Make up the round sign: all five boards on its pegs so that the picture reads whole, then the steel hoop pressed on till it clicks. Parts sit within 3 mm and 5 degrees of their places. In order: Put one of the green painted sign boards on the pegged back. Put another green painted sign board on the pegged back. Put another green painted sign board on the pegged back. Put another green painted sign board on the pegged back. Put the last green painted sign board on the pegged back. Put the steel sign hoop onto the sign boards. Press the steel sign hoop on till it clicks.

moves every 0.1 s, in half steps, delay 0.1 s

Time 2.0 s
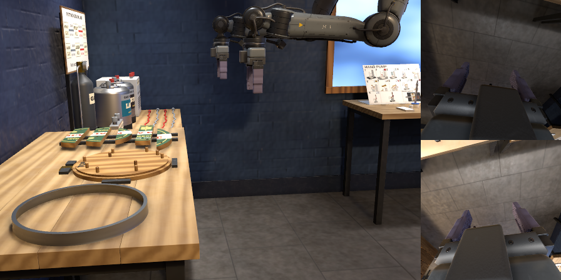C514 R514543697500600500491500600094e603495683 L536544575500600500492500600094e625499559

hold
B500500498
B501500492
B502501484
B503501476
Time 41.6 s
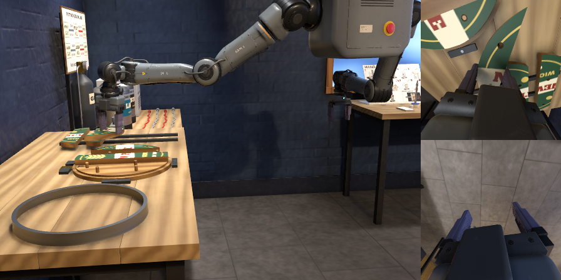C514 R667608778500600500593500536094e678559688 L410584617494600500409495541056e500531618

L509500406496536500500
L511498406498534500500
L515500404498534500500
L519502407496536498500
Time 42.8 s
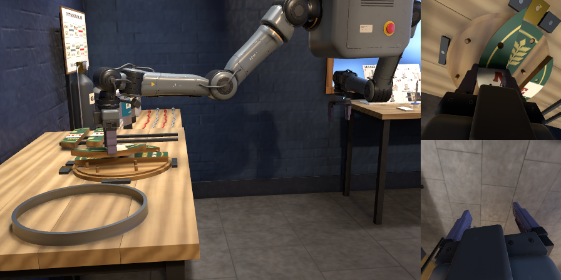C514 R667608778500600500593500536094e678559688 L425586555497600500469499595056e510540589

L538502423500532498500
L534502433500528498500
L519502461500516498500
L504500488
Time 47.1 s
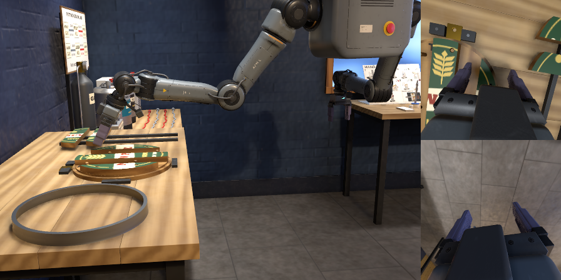C514 R667608778500600500593500536094e678559688 L404586597454589496491500600084e518551610

L453498595499502524500
L453498595499502524500
L453498595497500524500
L455498595497500524500
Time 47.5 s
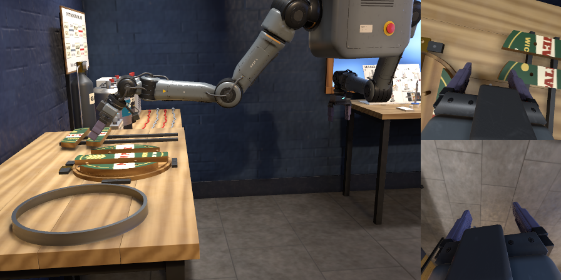C514 R667608778500600500593500536094e678559688 L394586618439579495492500600084e517549617

L455498595497500524500
L455498593499500522500
L455496589499500522500
L464496571497502518500
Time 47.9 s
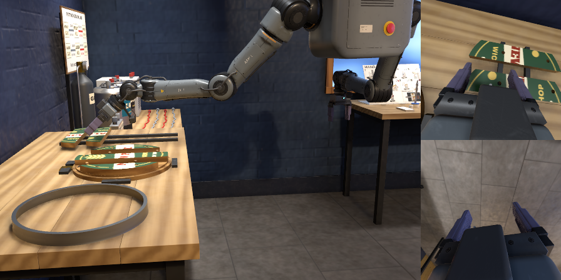C514 R667608778500600500593500536094e678559688 L384586639426567493491500600084e512543626

L477498547498502512500
L489500524500500506500
hold
hold
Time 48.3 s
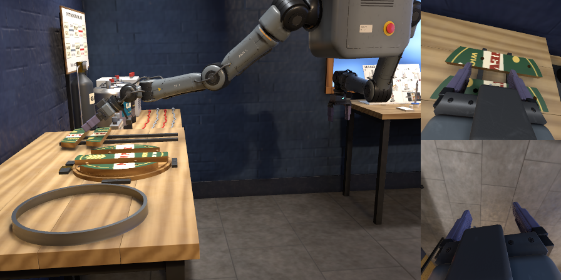C514 R667608778500600500593500536094e678559688 L378585651419559493491500600084e507536632

hold
L498518500
L496532502
L496534502
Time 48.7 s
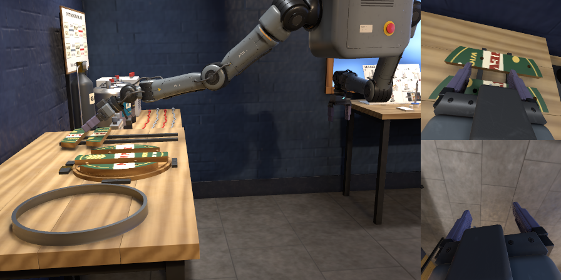C514 R667608778500600500593500536094e678559688 L378587651419559493492500600084e507535633

L500528502
L520518503500502494500
L544506505502506488500
L566506508503506482500
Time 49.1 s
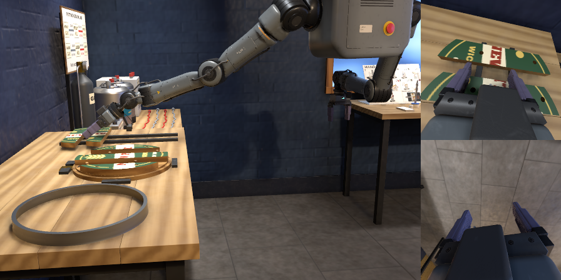C514 R666608778500600500593500536094e678559688 L379592652420560494492500600084e506534633

L578508508501502480500
L584508509501502478500
L584508509501502478500
L582508507501500478500
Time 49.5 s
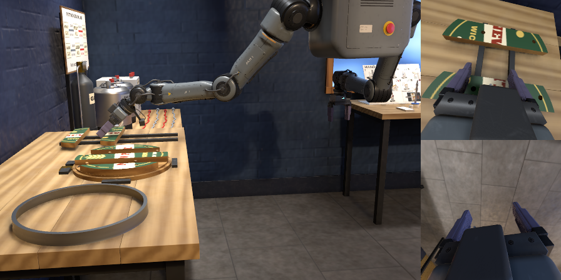C514 R666608778500600500593500536094e678559688 L394592653429571497495500600084e519548631

L578508506501500478500
L564508506501500482500
L548506505500500488500
L526504503500500492500
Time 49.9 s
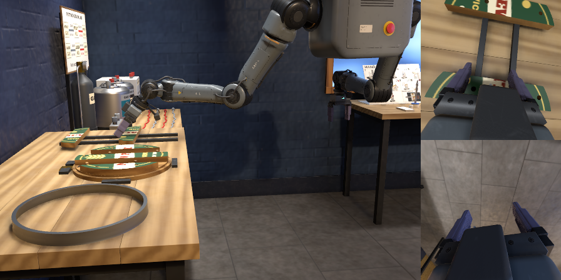C514 R667608778500600500593500536094e678559688 L410593655440580497495500600084e527553629

L510504502
hold
hold
L502478500502496500488
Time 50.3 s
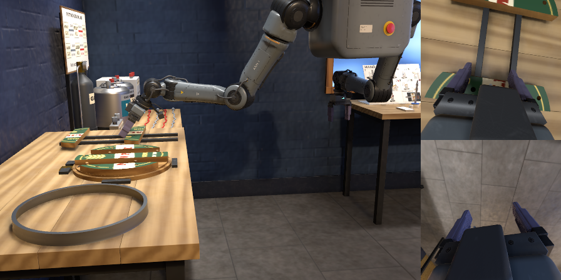C514 R667608778500600500593500536094e678559688 L414593655443582497495500600084e528554628

L502458500504492498500
L502464502510484492500
L504480504516476488500
L508492504518470487500
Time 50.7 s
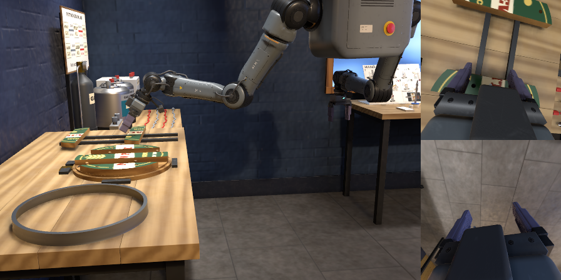C514 R667608778500600500593500536094e678559688 L414587655445584497488496599076e526553628

L510496502518470487500
L508496502516470486500
L508498502516468486500
L508498504514468488500
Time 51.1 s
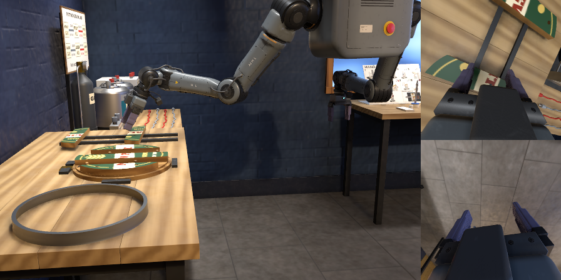C514 R667608778500600500593500536094e678559688 L416586656455589498465485592072e521549632

L510500504514468488500
L508500504514468486500
L508500504512468486500
L508500504510468486500
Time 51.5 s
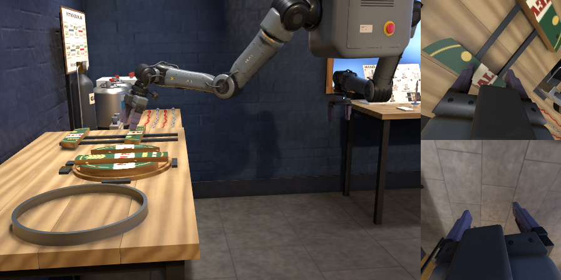C514 R667608778500600500593500536094e678559688 L418586657464593498441479578072e517544635

L508502504510468486500
L510502504510468486500
L510500502510466486500
L508500502508466486500
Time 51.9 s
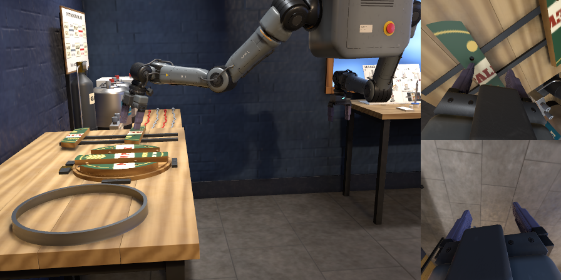C514 R667608778500600500593500536094e678559688 L420586658474597498422480559072e512539638

L508500504508466488500e480476507
L508500504506466488500e482480501
L510502502506466486500e482480497
L508500502504466486500e482476501
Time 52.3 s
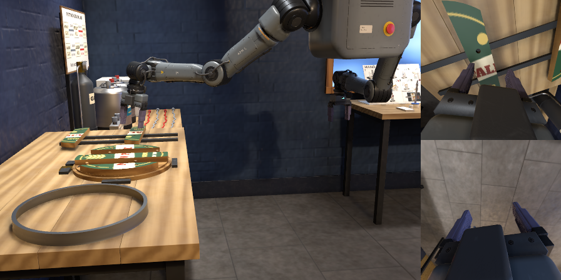C514 R667608778500600500593500536094e678560688 L422586658484599499407486535072e508533640

L508500504504466486500e482470507
L508498504504468488500e482466513
L508500504502468488500e482466511
L508500504500474490500e486472508
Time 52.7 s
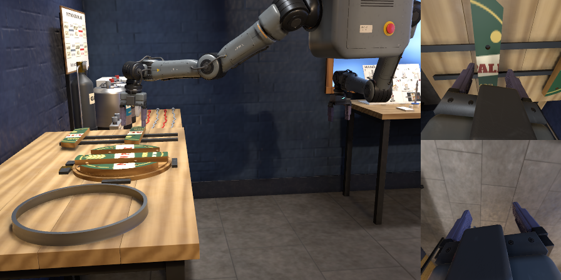C514 R667608778500600500593500536094e678559688 L424586659495600500401495509072e504527641

L504500502500484494500
L502500500500492496500
hold
hold
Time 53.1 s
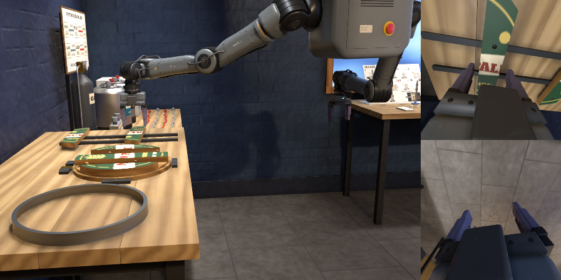C514 R667608778500600500593500536094e678559688 L425586660501600500400501495072e502522643

hold
L502520500502498502500
L502538500
L502540500500498500500
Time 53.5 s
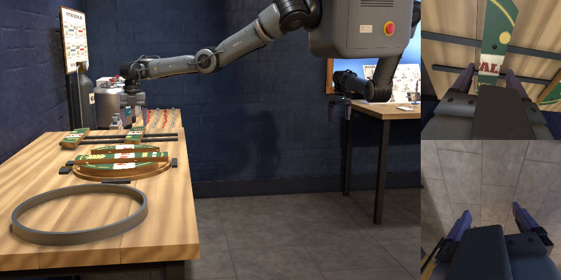C514 R667608778500600500593500536094e678559688 L425588660500600500400500494072e502523643

L500532500
L498518500
L500506500
hold
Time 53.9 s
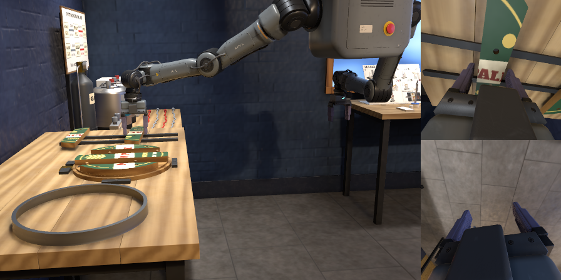C514 R667608778500600500593500536094e678559688 L425595660500600500400500493072e503524643

hold
L500500500500500502460
L500500500500500502460
L500500500500500500460
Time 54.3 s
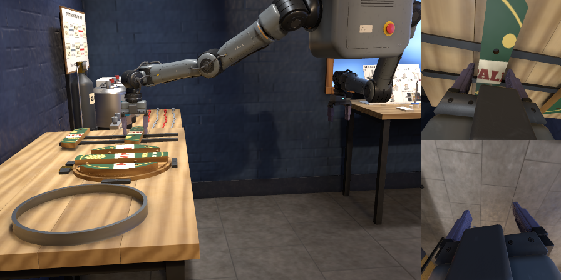C514 R667608778500600500593500536094e678559688 L425595660499600500400499493072e504525643

L500500500500500500460
L500500500500500500460
L500500500500500500490
L500496500500500500490
L500484500500500498490
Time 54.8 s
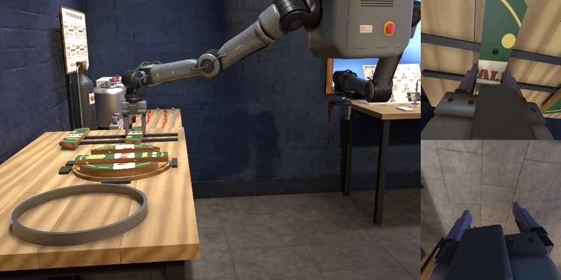C514 R667608778500600500593500536094e678559688 L425595660499600500400499493056e504525643

L498472500
L498478500
L500490500
hold
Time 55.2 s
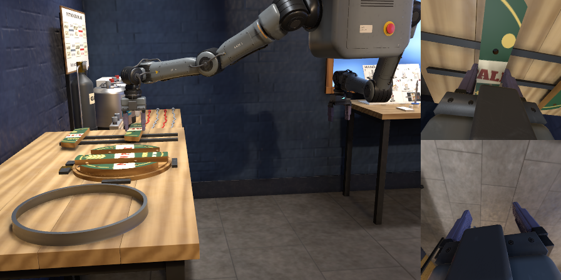C514 R667608778500600500593500536094e678559688 L425591660500600500400500493056e503524643

hold
hold
hold
R500496500 L498494500
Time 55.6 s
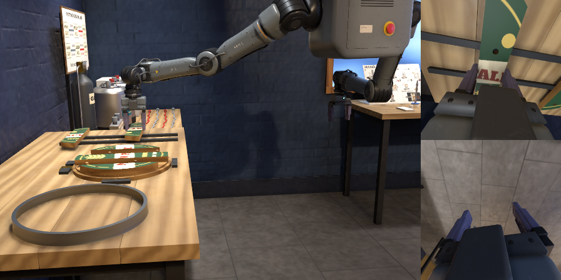C514 R667608778500600500593500536094e678559688 L425591660500600500400500493056e503524643

R500482500e500482500 L498482500e502484500
R498466500e500464500 L500464500e502468500
R498456502e500456500 L500452502e502458500
R500454500e500458500 L500452502e500458500
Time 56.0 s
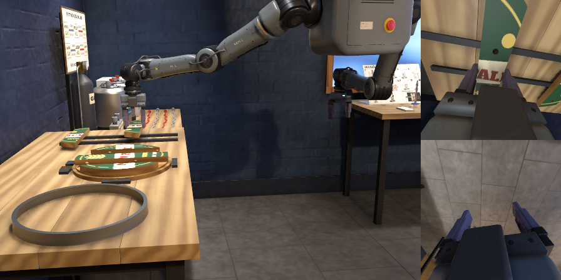C514 R667604778500600500593500536094e678556688 L425586659500600500400500493056e503520643

R500456500e500458500 L500456500e500458500
R500470500e500460500 L500468498e502462502
R500486500e500476500 Le502478502
L500498500
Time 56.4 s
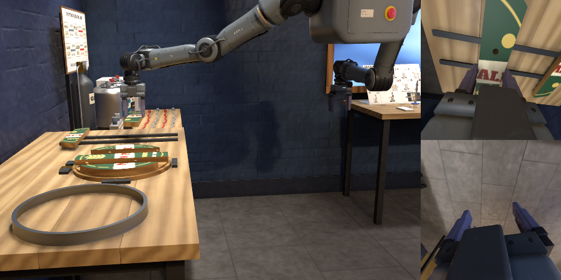C514 R667595778500600500593500536094e678546689 L425577659500600500400500493056e503511643

hold
L498496500
hold
hold
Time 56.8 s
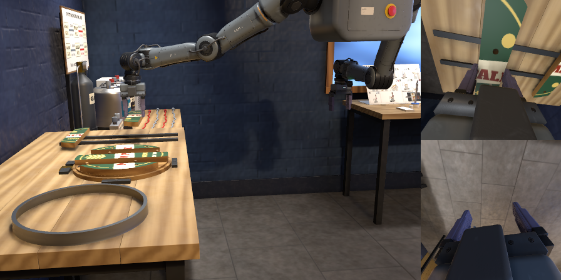C514 R667594778500600500593500536094e678545688 L425577659500600500400500493056e503510643

L500500486500508502500
L501502470500518502500
L503504454500526500500
L504506442500532498500
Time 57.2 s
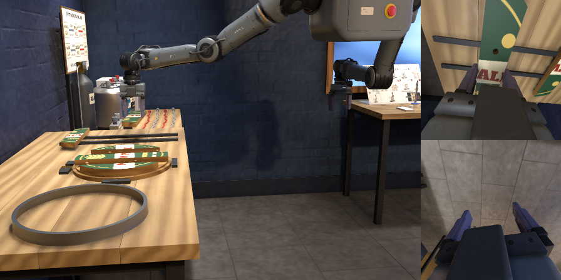C514 R667594778500600500593500536094e678545688 L425577656499600500400499500056e504513641

L504506438500536500500
L502506436500536500500
L504506436500536500500
L504506436500536500500
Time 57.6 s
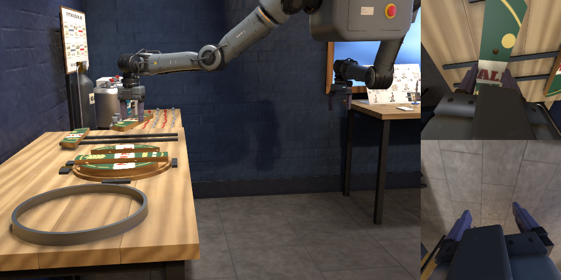C514 R667594778500600500593500536094e678545688 L426579643499600500404499527056e505520631

L504506436500536500500
L502506438500536500500
L502506438500534500500
L504506438500534500500
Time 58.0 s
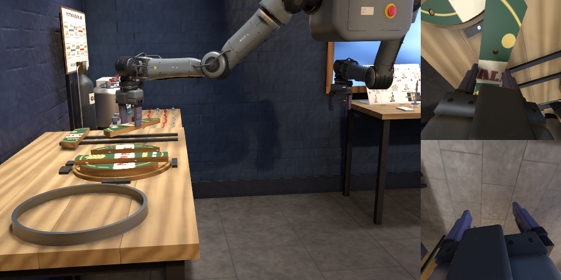C514 R667594778500600500593500536094e678545688 L427581629499600501415499553056e508527620

L504506436500536500500
L504508436498536500500
L502506436498536500500
L502506438500536500500
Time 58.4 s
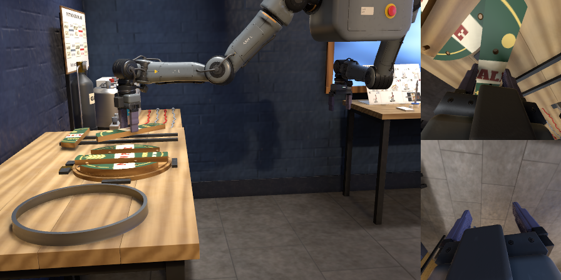C514 R667594778500600500593500536094e678545688 L428582615500600501433500574056e511530612

L504506438500536500500
L504506438500534500500
L504506436500534500500
L502506438500536500500
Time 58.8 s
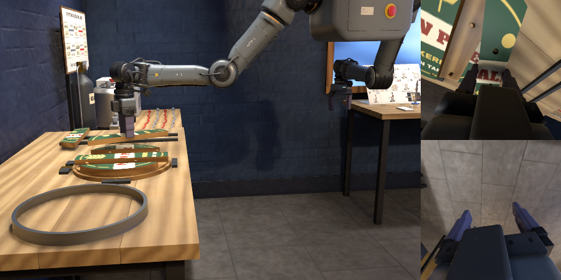C514 R667594778500600500593500536094e678545688 L428584601500600501456500590056e513533606

L502506438500536500500
L504506440500534502500
L503504452498526502500
L503502468498518500500
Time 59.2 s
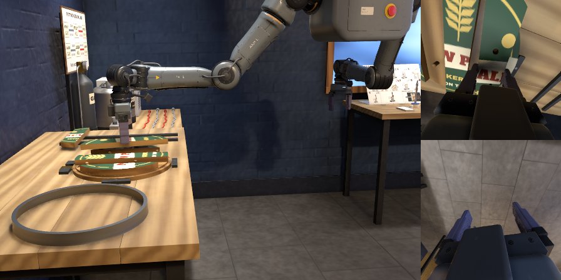C514 R667594778500600500593500536094e678545688 L429585587500600501483499599056e515534602

L500500484
L498498496500502500500
hold
hold
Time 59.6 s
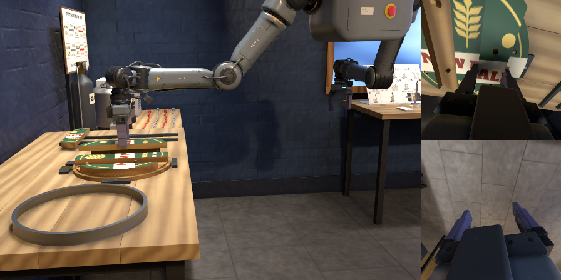C514 R667594778500600500593500536094e678545688 L429586582500600500491500600056e515534600

L500506500510500500500
L500512498520500503500
L500512498514500502500
L500508500
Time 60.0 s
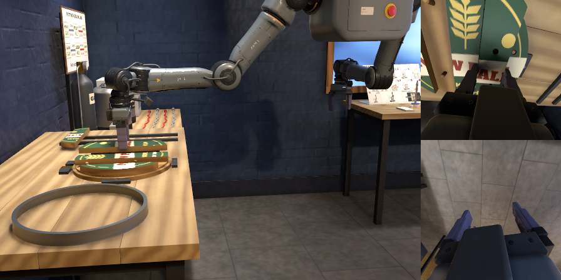C514 R667594778500600500593500536094e678545688 L429588582499600509491491599056e514533602

L500504500
L498502498
L498506498494500500500
L500508500490500500500
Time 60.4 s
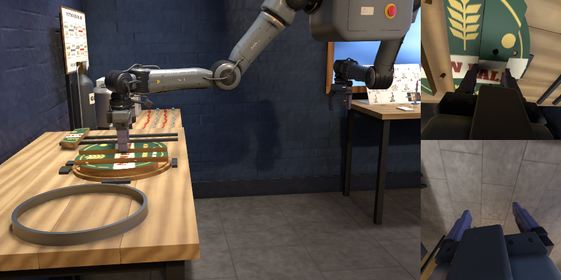C514 R667594778500600500593500536094e678545688 L429589582499600509491491599056e514533602

L502510502488500498500
L500510502490500498500
L500506500494500500500
hold
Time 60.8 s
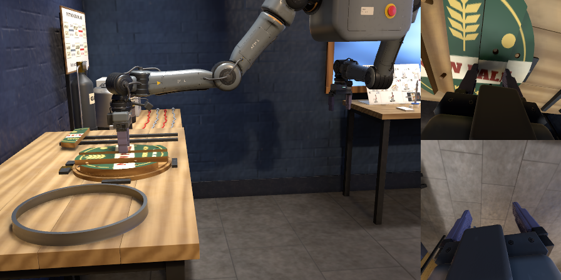C514 R667594778500600500593500536094e678545688 L429592582500600501491499600056e515534602

hold
L500500500500500500528
hold
hold
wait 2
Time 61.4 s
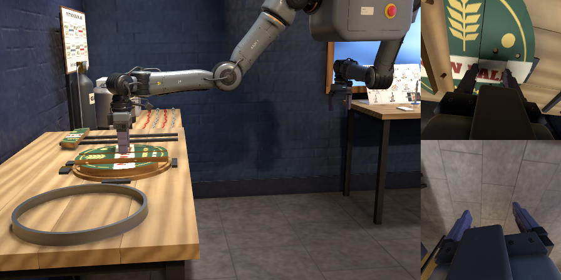C514 R667594778500600500593500536094e678545688 L429592582500600500491500600066e515534602

hold
L496488504
L492466508500500502500
L475450521500500510500
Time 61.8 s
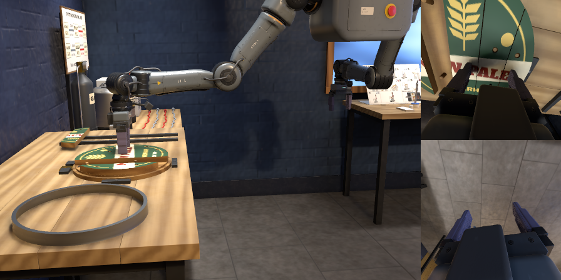C514 R667594778500600500593500536094e678545688 L429591582500600500491500600084e515534602

L453446541499500520500
L436446556499502524500
L430446562499502526500
L430446560497500528500
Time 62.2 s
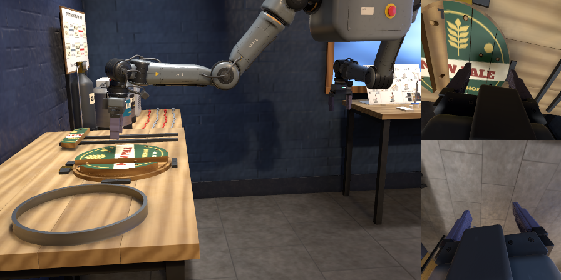C514 R667594778500600500593500536094e678545688 L420579591487599500492499600084e513532605

L432448560497500528500
L432448562499502528500
L430446562499502528500
L430444560499502528500
